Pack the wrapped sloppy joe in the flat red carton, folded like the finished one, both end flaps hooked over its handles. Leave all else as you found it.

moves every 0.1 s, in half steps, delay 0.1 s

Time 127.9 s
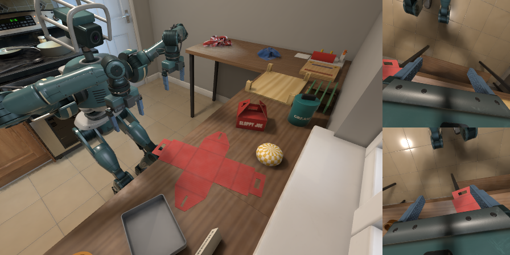C540 R443607390500600501557500582110e379564350 L482604461500600499557501582110e485563535

hold
R500496500 L500496500
R500486500e500486500 L500486500e500486500
R500472500e500470500 L500472500e500470500
R500460500e500460500 L500460500e500460500
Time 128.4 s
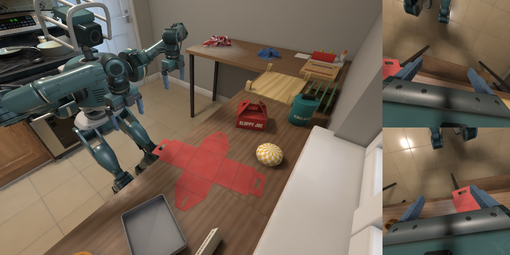C540 R443603390500600501557500582110e379561350 L482601461500600499557501582110e485560535

R500452500e501456502 L500450500e499456498
R500450500e501456502 L500450500e499456498
R500454500e501458502 L500454500e500458500
R500460500e500460500 L500462500e500460500
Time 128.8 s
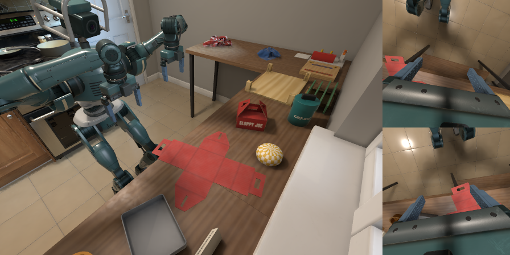C540 R443594390500600500557500582110e379553351 L482591461500600499557501582110e485552535

R500458500e500460500 L500460500e500458500
R500458500e500458500 L500458500e500458500
R500460500e500460500 L500460500e500460500
R500464500e500460500 L500462500e500462500
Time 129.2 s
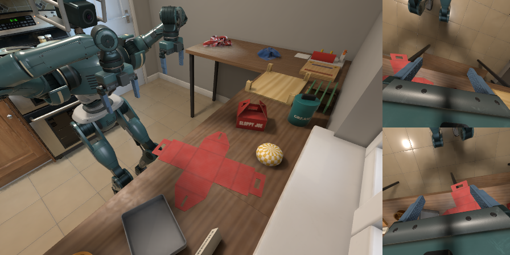C540 R443584390500600501557500582110e379542351 L482581461500600499557501582110e485541535

R500462500e500462500 L500462500e500462500
R500462500e500462500 L500464500e500462500
R500462500e500462500 L500462500e500462500
R500466500e499464498 L500466500e500462500
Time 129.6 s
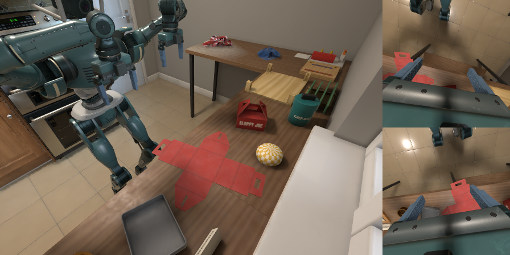C540 R443576390500600501557500582110e379534351 L482573461500600499557501582110e485533535

R500476500e499466498 L500476500e503466501
R500490500 L500490500
hold
hold
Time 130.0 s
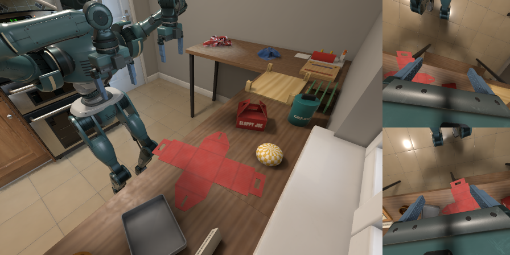C540 R443573390500600501557500582110e379529350 L482570461500600499557501582110e485528535

hold
hold
hold
B506497501
B517491503
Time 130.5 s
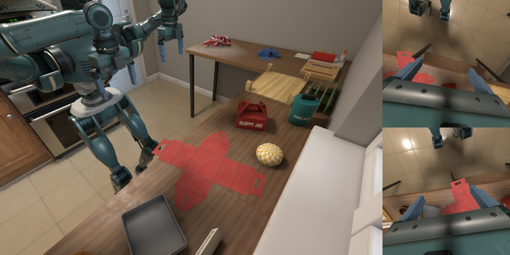C540 R443572390500600500557500582110e380530350 L482570460500600499557501582110e485529534

B529484505
B539479506
B547475508
B553473509
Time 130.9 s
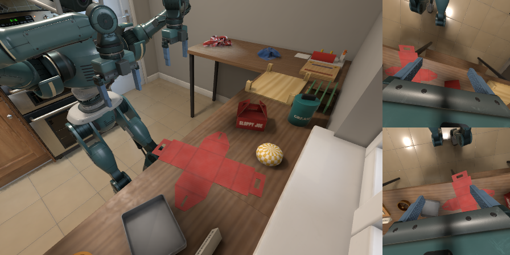C540 R453573375500600500555500583110e390530334 L490570446500600499555501583110e492529520

L502500499 B555471510
B555471509
B552472509
B546476508
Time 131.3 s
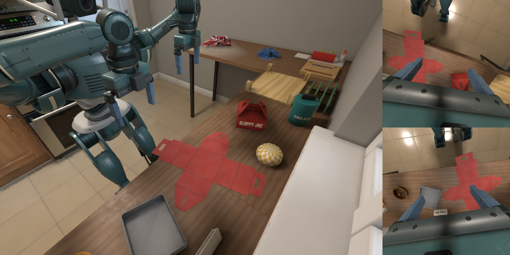C540 R467573355500600501553500585110e403530316 L502570428500600499553501585110e500529505

B538480506
B528485505
B517491503
hold
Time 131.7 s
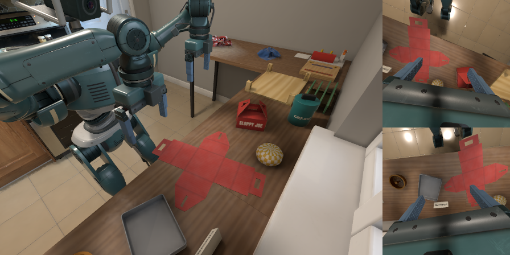C540 R477573340500600501552500586110e416530298 L512570414500600500552500586110e509529488

hold
hold
hold
hold
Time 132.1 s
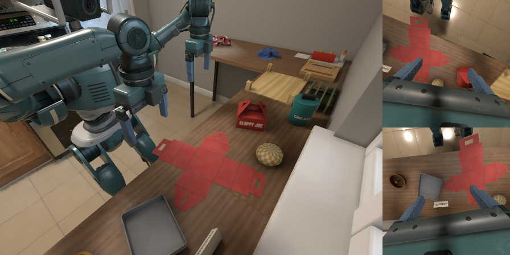C540 R477573341500600501552500586110e416530298 L511570414500600499552501586110e509529489

hold
hold
R500506506499506498500 L512500490497502497496
R500514515501512497500 L524502478493506492485
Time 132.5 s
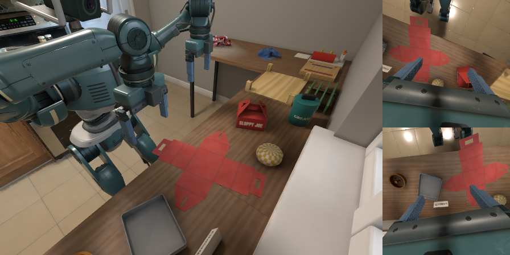C540 R477573341500600500552500585110e416530298 L511570414500600499552501585110e509529489

R500526527503522495500 L542504462486512483500
R501534537502530493500 L557504449481514479487
R500538542501534491500 L564504442480516477500
R500538542503534491500 L564502442480518475487e507504487
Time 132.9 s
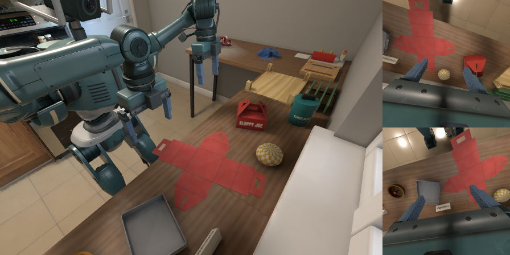C540 R477580349505600501569496572110e417530298 L523571404514598486560503580084e512530485

R500540542503536491500 L563498447481520472500e505502488
R500538542503536491500 L562494449485520471488e507504487
R501538544503536489500 L562492451485518471500e508506487
R502538541503536491500 L560492452487520471489e508506487
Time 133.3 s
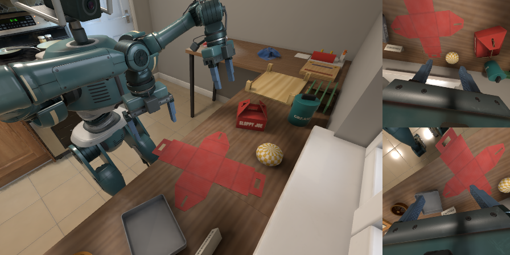C540 R477588358513599501585489551110e420529300 L537570393531591472571498570064e513531482

R500538542503534491500 L555490455489520470500e507506487
R500538542503534491500 L552488459491520471489e507506487
R500538542503536491500 L550486459491520471500e507506487
R500538542503536491500 L546484460492520469491
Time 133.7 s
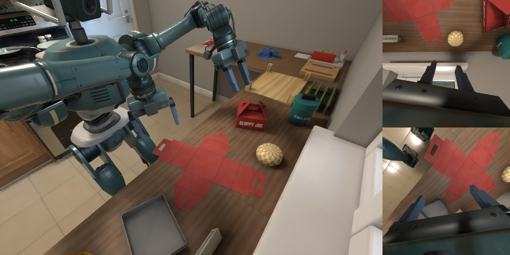C540 R477597367519598498595482527110e426527305 L549567383544581460579486559044e515532479

R500540542503536491500e535486537 L545484463494520468500
R500540540503536491500 L541484464495520470493
R500536540503536491500 L537484465497520470500
R500536540503536491500 L535482466499520469493
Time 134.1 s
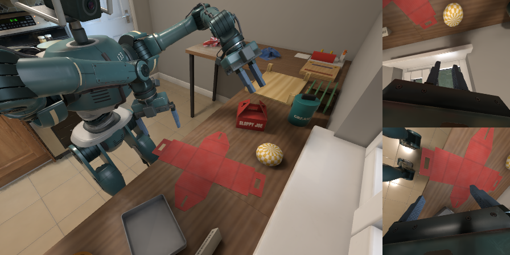C540 R476605376525597494597475500110e435525314 L558564376555568451582468547029e516534477

R500538540503534491500 L532482467499520469500
R500540540503534491500 L530482470499520469500
R499540542503534491500 L528484468501520470500e503500491
R500542540504532492500 L524484469501520470500
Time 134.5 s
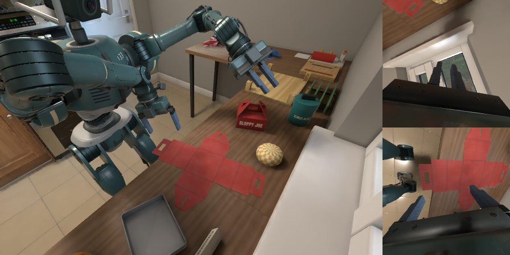C540 R476614384529595489592469476110e445526326 L565560369560555442579450535022e517535474

R500552534503526495500 L520484471503520470500
R500560527501520496500 L516488472503520470497
R499562523501514496500e535532546 L516486472503520470500
R498560521501508497500e529532539 L514488472505520469500
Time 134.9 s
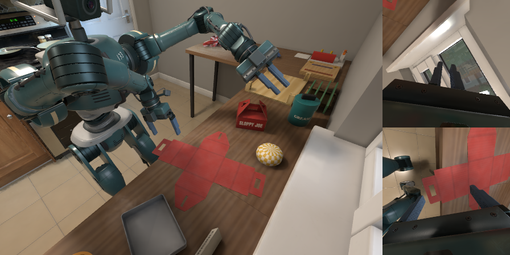C540 R476627391530594485586466461110e454532337 L569557362562542434570432522019e518536472

R498544515501506497500 L510488472505520469500
R499526509 L508490472506518471500
R499512504 L504492474506518471500
L503494476508520470500
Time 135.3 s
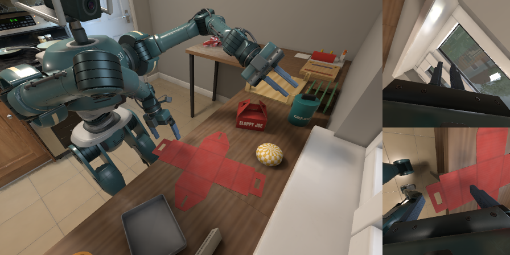C540 R476633393531594485584466458110e456536341 L571555357561533428557418511019e519537470

R500500500 L501494477508520470500
L501494477506518473500e501498489
L500496481504514478500e501498491
L498496488503508484500e501500496
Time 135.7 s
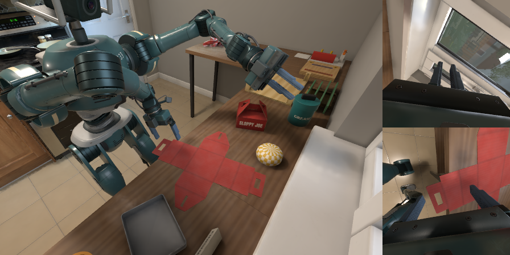C540 R476633393531594485584466459110e457536341 L571554351556524421537407498019e519538467

L501500496502504493500
hold
hold
hold
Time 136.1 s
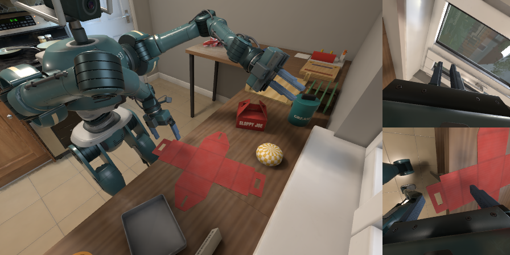C540 R476633393531594485584466459110e457536341 L571554351556523420534406497019e520538467

L500500500500500500500
L498500494502504493500
L496500487505512482500
L493500477509520470500
L487504466513528456500
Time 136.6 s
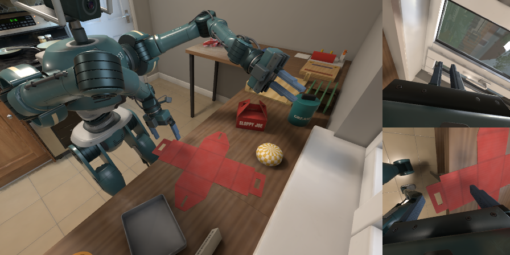C540 R476633393531594485584466459110e457536341 L571554349553520417525403493019e520538466

L477512461516536445500
L468526458521542435500
L458544459526550429500
L446564462531556423500
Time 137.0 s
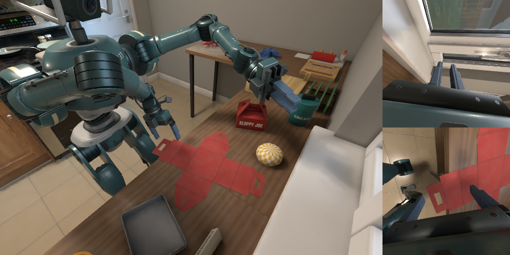C540 R476633393531594485584466459110e457536341 L565558340535514407478405477019e521541462

L441588472536562420500
L438608488540566420500e506524471
L441624506541570422500
L448636522542570428500
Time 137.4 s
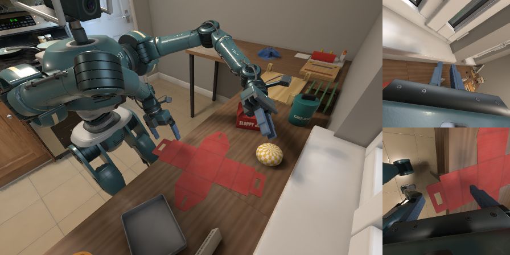C540 R476633393531594485584466459110e457536341 L551582336498534406415451484019e523547455

L458640538543568436500
L468632552543566445500e502524472
L479618561542560453500e502524479
L491600564537552463500e500518481
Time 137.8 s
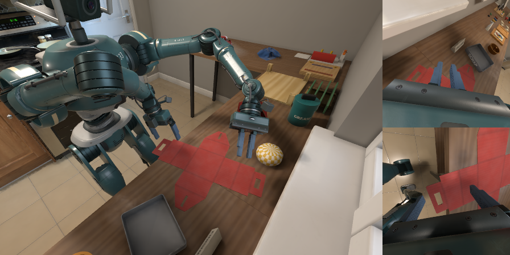C540 R476633393531594485584466459110e457536341 L544610346479567429403491520019e523552449

L497578558531542471500e501516483
L502558546523532480500
L501534529515520489500
L500516515
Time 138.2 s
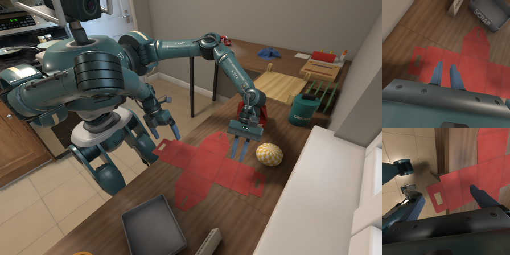C540 R476633393531594485584466459110e457536341 L544623355475581447409500542019e523555447

L499502503504502499500
hold
L499498498500500500500
hold
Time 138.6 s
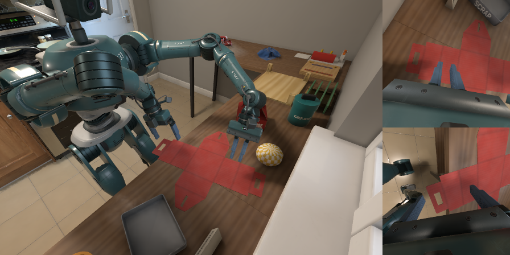C540 R476633393531594485584466459110e457536341 L544624356475583450410500544019e523555446

R502506499
R504514501
R506528500 L500502500
R509542501
R511548501e516554497 L502512499
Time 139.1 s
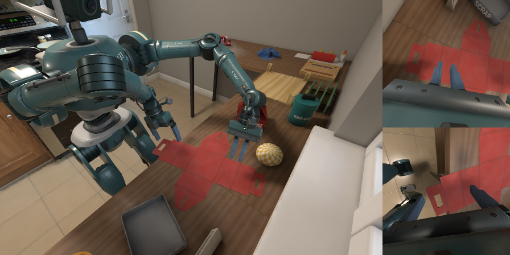C540 R477636393531594485584466459110e458539342 L544624356475583450410500544019e523555446

R510544499e513566481 L504526501
R508534498e507556483 L504542501
R506526498e504540486 L504550501498500501500
R503520497e502526493 L504548501
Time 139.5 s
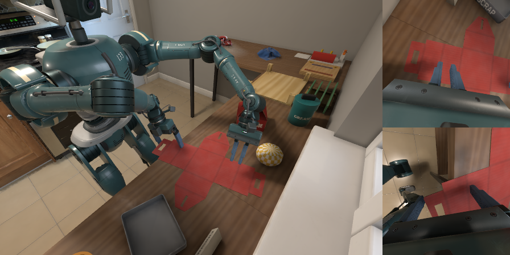C540 R479646393531594485584466459110e461552339 L544631356475583450410500544019e523560445

R503514497e501514497 L504540499
R503514497 L502534499
L502528499
R501512497502500506500 L502522499
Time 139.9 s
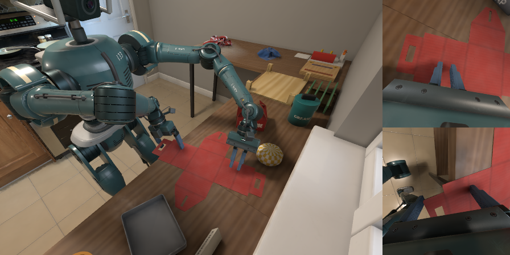C540 R479647393533593484584464459110e461553339 L545638356475583449410500544019e523564444

L502512499
L502512499
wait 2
R504504499501500504500
R506496498500500500500
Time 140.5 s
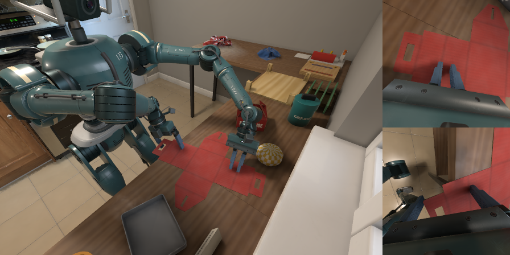C540 R479647393533593484583463459110e461553340 L545640356475582449410500544018e523566443

R510482497499500496500
R511468496498500494500
R511458496497500497500
R513450496497500499500
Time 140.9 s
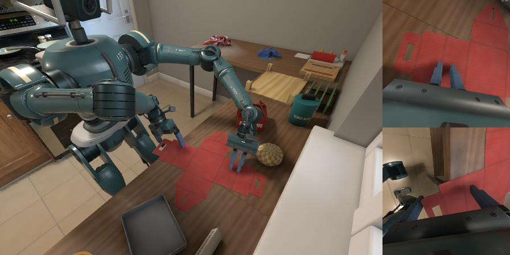C540 R481643393537591482582459460110e460549339 L545640356475582449410500544018e523566443

R513442494499500498500
R516432491499500496500
R521424487498500494500
R527416485496500495500
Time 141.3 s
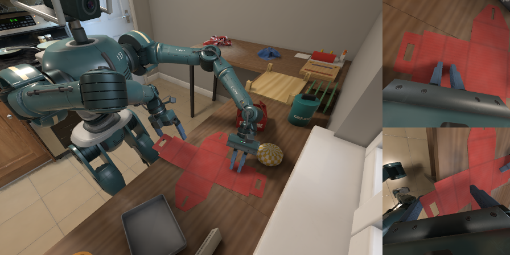C540 R483631392538591482581458460110e458543337 L545640356475582449410501544019e523566443

R534410483496500495500
R543408478496500493500
R550412474496500493500
R556414470496500495500e470460484
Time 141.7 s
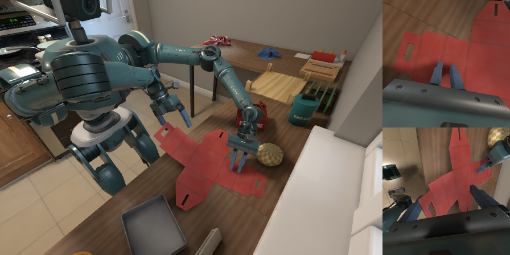C540 R491610388542588479579453461110e450531331 L545640356475582449410501544019e523566443

R561420468498500494500
R565424467498500492500
R568428464496502493500
R572434463496502493500
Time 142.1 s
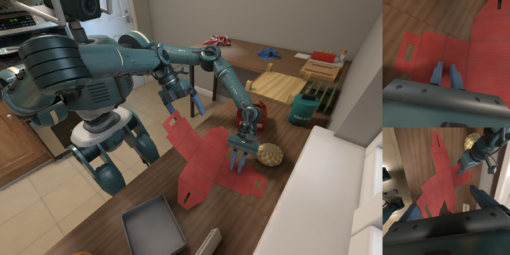C540 R503594382546586478577449462110e446526328 L545640356475582449410501544019e523566443

R579442458495500491500
R581448458495500491500
R579458458496500493500
R571472465496500493500
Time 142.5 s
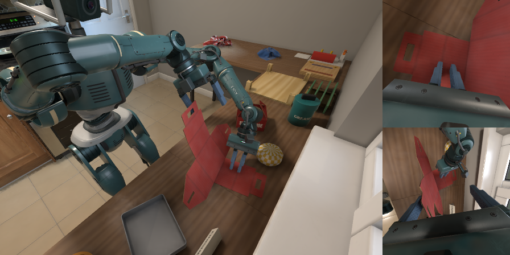C540 R519581374550583475574444463110e445525329 L545640356475582449410501544019e523566443

R534492483
R493508504500500500500
R455524523503500503500
R432538536504500505500
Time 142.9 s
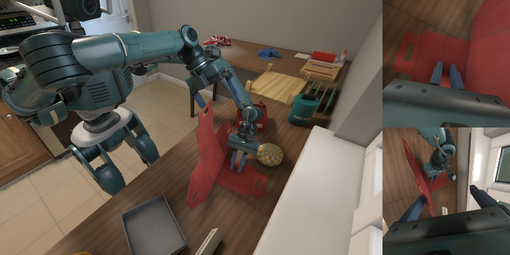C540 R527577370552582474573442464110e447526329 L545640356475582449410501544019e523566443

R425550540504500505500e492492496
R425558540504500507500
R428564537504500507500
R432570536502500508500 L499506503
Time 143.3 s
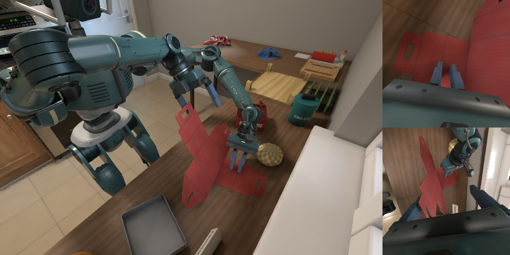C540 R509588379548585477576447462110e445525328 L545640356475582449410501544019e523566443

R437576534502500508500 L499490503
R441578531504500507500 L499472503502500499505
R444578528504500505500 L503452501
R448578527502500506500 L505442503500500500540
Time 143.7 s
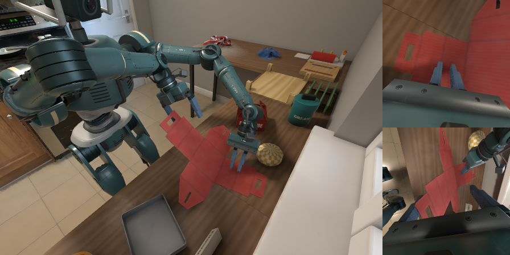C540 R496604386543587479578452461110e450530331 L545636356476583449410500544023e523562445

R457576524502500506500 L519434509500500500540
R466574519504500505500 L532434515500500500540
R471574515504500505500e522534518 L541440518500494500540
R474572512e521534521 L545452517500486500540
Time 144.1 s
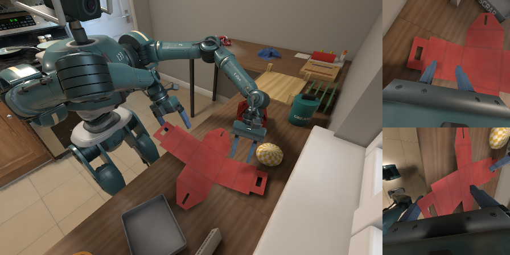C540 R487618390541589480580455460110e454536334 L549624358476583449410501544050e523557447

R474564512e520534523 L541472517501476502540
R471554515 L538490515500468500540
R468542518499500496500 L536498514500464500532
R466532517498498492500 L536500514500462500500
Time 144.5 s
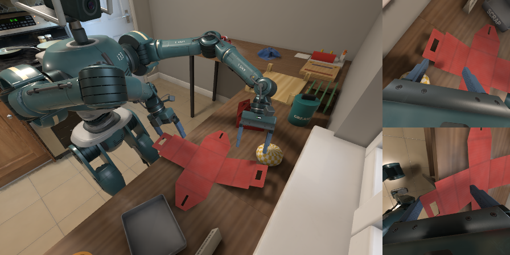C540 R480634393540590480580456460110e459544341 L559617362486583445403500525091e523553451

R473520513496498493500 L533502513500462500500
R482512510e509522514 L533500513499462498500
R491506505e504520501 L536500514499462498500
L536500516500462500500e497486511
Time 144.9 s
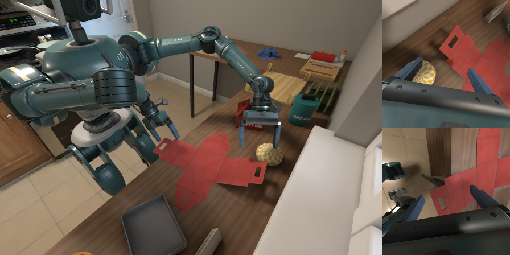C540 R475637396543588479579452462110e461547345 L565616365500582443400500500109e523550454

L536500514500462500500e499494511
L536498514499462498500e500498513
L534500516500462500500e500500508
L534500516500462500500e499498504
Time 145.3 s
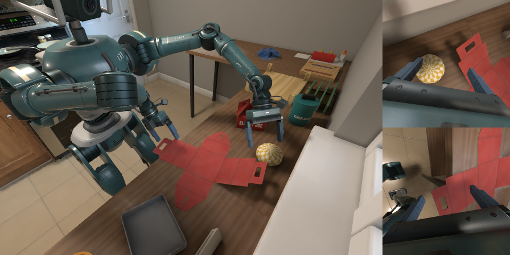C540 R475638396543588479579452462110e461548345 L574616368518582446405501469109e523548457

L532504515499466498500e500498500
L527512513500470500500e499502498
L519530509498478501500e505518494
L510544505500488500500e505528496
